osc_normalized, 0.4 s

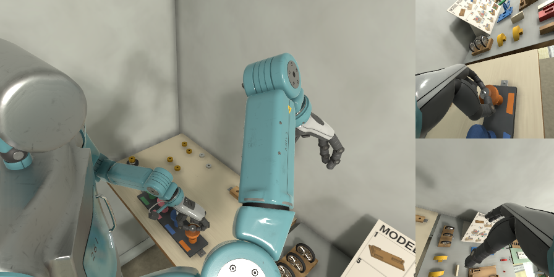R 552 -30 1295, 0 0 -100, 100 0 0, 96, tips 15 -12 123, 21 106 124, 4 106 125. L 367 171 864, 0 0 -100, -96 29 0, 10, tips 18 -29 107, 18 -63 108, 7 -45 63. Base. Camera 261 -415 1670, 19 79 -59, 98 -22 3

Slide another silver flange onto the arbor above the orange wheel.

[0.000, 0.000, 0.000, 0.000, 0.000, 0.000, -1.00, 0.000, 0.000, 0.000, 0.000, 0.000, 0.000, 0.000, 0.000, 0.000, 0.001, 0.001, -0.019, 0.000, 0.000, 0.000, 1.00, 0.000, 0.000, 0.000, 0.000, 0.000, 0.000, 0.000, 0.000, 0.000, 0.000, 0.000, 0.000]
